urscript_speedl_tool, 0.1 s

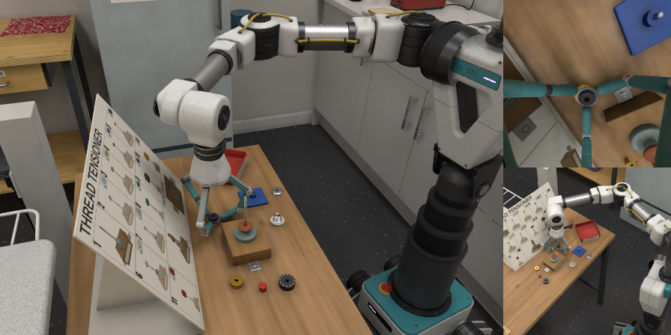R -79 657 682, 0 100 0, 75 0 -67, 33, tips 0 -22 165, 20 11 166, -20 11 166. Camera 640, 1 58 81, 100 -1 0

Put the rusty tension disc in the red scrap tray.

speedl(in_tool([0.000, 0.000, 0.000, 0.00, 0.00, 0.00]), a=5)
rq_move(195)
set_thumb([0.000, -0.019, 0.021])
set_index([0.010, -0.003, 0.011])
set_middle([-0.001, 0.007, 0.011])
